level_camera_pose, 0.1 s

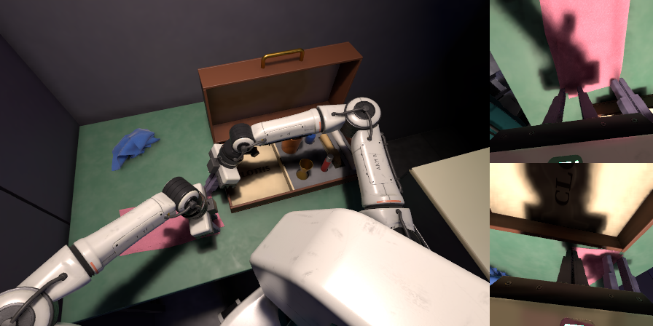R -130 740 349, -46 87 -19, 33 -2 -94, 3. L -98 742 242, 17 98 7, -25 -3 97, 30. Base. Camera 1584, 0 85 53, 100 1 0
R468685337454587481533498406003 L476685311517598507475497597030 B500500500

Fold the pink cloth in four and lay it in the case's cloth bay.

R468685337454587481533498406005 L476686311517598507475497597030
